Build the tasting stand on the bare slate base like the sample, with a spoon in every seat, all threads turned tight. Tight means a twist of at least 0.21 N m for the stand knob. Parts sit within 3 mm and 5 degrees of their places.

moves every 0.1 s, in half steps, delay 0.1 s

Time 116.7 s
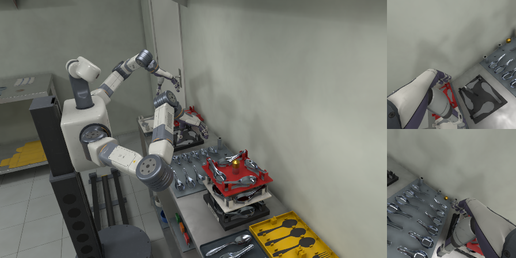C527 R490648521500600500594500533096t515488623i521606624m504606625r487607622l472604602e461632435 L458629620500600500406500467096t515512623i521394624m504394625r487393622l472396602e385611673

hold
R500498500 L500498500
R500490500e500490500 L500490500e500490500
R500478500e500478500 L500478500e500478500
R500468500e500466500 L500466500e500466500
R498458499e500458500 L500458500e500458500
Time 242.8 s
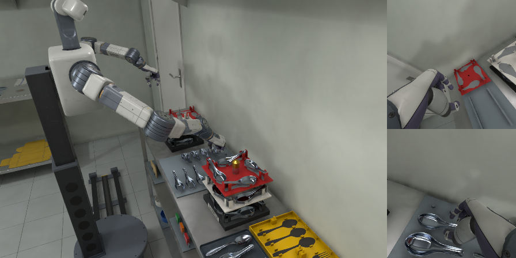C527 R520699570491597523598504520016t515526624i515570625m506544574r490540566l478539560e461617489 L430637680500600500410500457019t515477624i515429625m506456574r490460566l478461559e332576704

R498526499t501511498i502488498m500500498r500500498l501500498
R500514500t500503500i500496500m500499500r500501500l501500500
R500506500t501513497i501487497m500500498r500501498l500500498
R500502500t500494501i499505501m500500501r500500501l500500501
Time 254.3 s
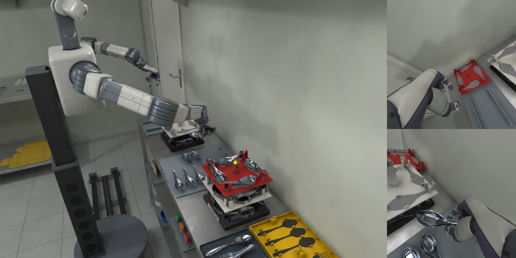C527 R504678580479597511563504577001t515534624i521560626m505541564r491531578l479538555e468599486 L430637680500600500410500457019t515477624i515429625m506456574r490460566l478461559e332576704

R462460602502414501500
R454474593502418501500
R451486584502422501500
R457504566500438500500
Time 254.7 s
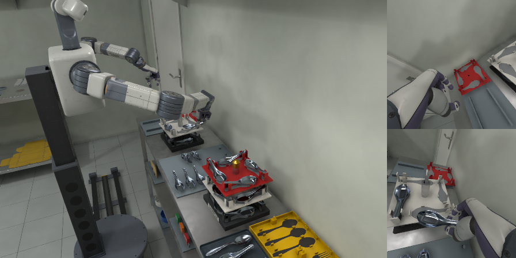C527 R497670599476597499513504599001t515534624i521560626m505541564r491531578l479538555e472601505 L430637680500600500410500457019t515477624i515429625m506456574r490460566l478461559e332576704

R468520549500454500500
R479532527500472500500
R490536513e493514532
R498528503500496500500
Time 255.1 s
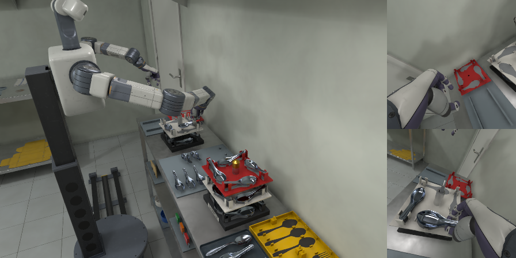C527 R490674609478597491478504597001t515534624i521560626m505541564r491531578l479538555e471607522 L430637680500600500410500457019t515477624i515429625m506456574r490460566l478461559e332575704

hold
hold
hold
hold
R500508500
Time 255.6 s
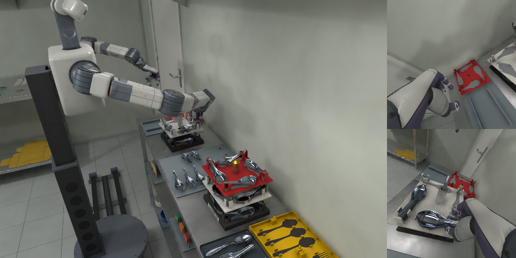C527 R490676609478597491477504597001t515534624i521560626m505541564r491531578l479538555e471607523 L430637680500600500410500457019t515477624i515429625m506456574r490460566l478461559e332575704

R501514498501500498500
R498518499
R500516500
R500512500
